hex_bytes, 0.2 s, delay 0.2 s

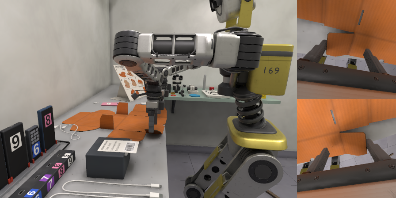R 73 306 1052, 0 100 2, 19 -2 98, 92. L 28 309 800, 0 100 -2, 18 2 98, 91. Base. Camera 354, 1 23 97, 100 -2 0

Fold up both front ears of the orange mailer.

7FF7277A996F7FB8089718038D87AD69E7F07FF8AF800800800
